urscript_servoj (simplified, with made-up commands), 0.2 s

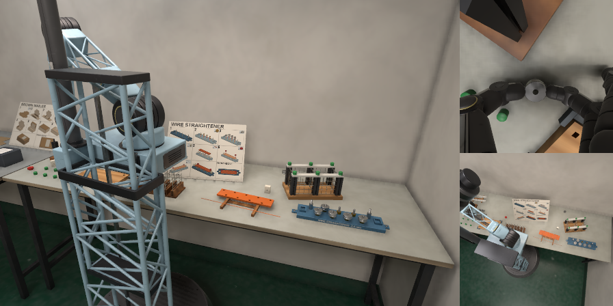R joints -81 52 -7 105 -3 16 129, 260 651 11, 14 11 -98, 65 -76 1, 29, tips 0 -29 157, 30 109 169, 0 24 160, -30 117 163. Torso joints 575. Base. Camera -694 -687 653, 85 38 -36, 41 -91 2
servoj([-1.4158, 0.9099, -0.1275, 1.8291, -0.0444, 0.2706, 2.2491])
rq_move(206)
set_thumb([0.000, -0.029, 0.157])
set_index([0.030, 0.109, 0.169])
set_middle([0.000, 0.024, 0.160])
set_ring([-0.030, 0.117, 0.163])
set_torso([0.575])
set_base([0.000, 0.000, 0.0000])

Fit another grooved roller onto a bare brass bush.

servoj([-1.4064, 0.8975, -0.1199, 1.8380, -0.0423, 0.2661, 2.2430])
rq_move(231)
set_thumb([0.000, -0.024, 0.156])
set_index([0.030, 0.101, 0.174])
set_middle([0.000, 0.016, 0.157])
set_ring([-0.030, 0.110, 0.168])
set_base([0.000, 0.000, 0.0003])
